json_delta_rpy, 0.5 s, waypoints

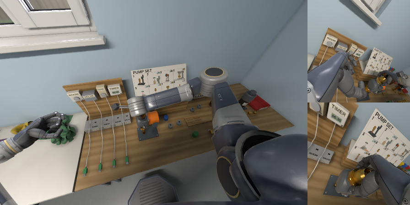R 476 -31 276, 0 1 -100, 97 -25 -1, 50, tips 15 13 124, 24 77 125, 6 78 126, -10 43 56, -22 42 51. L 414 290 400, 8 -95 -30, -100 -9 0, 30, tips 16 -16 107, 16 -78 107, 6 -44 74, -10 -40 66, -22 -39 59. Base. Head -14 49. Camera 110 -18 788, 64 -16 -75, -25 -97 0

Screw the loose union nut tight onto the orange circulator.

{"right": {"position": {"x": -1.2, "y": -0.5, "z": -0.1}, "rotation": {"roll": -1.1, "pitch": -0.3, "yaw": -61.9}, "grip": 0.36, "thumb": {"thumb_x": 3.2, "thumb_y": 29.6, "thumb_z": -6.1}, "index": {"index_x": -1.9, "index_y": -15.4, "index_z": -3.0}, "middle": {"middle_x": 0.1, "middle_y": -15.7, "middle_z": -4.4}, "ring": {"ring_x": -0.5, "ring_y": -0.5, "ring_z": 0.6}, "little": {"little_x": 0.3, "little_y": 0.0, "little_z": -0.2}}, "left": {"position": {"x": 0.0, "y": 0.8, "z": -0.1}, "thumb": {"thumb_x": -0.1, "thumb_y": 0.2, "thumb_z": 0.1}, "index": {"index_x": -0.1, "index_y": 0.0, "index_z": -0.1}, "middle": {"middle_x": 0.0, "middle_y": 0.0, "middle_z": 0.1}, "ring": {"ring_x": 0.0, "ring_y": 0.0, "ring_z": 0.1}, "little": {"little_x": 0.4, "little_y": -0.1, "little_z": -0.4}}}
